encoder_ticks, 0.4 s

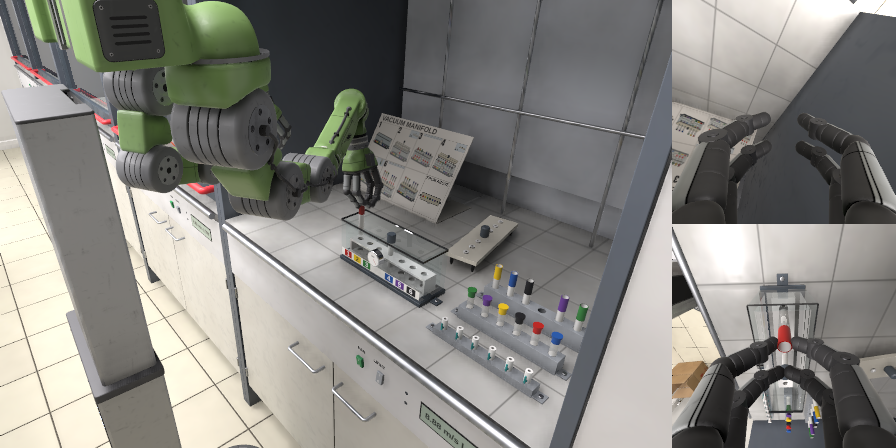R joints -33 37 27 48 94 163 132, 558 56 179, 1 -23 -97, 100 5 0, 11, tips 18 -12 147, 18 15 146, -18 7 144, -18 -7 144. L joints 30 -9 71 72 127 139 37, 509 443 266, 37 20 -91, -50 87 -1, 29, tips 18 22 147, 18 -23 146, -18 -22 146, -18 22 146. Torso joints 836. Base. Camera -170 -800 695, 53 72 -46, 80 -60 -1
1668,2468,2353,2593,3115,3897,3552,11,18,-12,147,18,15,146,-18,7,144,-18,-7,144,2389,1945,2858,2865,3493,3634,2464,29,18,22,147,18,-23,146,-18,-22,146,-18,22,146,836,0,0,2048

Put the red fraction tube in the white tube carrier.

1666,2480,2287,2626,3182,3827,3623,0,18,-5,143,18,4,142,-18,4,143,-18,-4,143,2389,1944,2853,2868,3496,3630,2468,29,18,22,147,18,-23,146,-18,-22,146,-18,22,146,839,0,0,2048
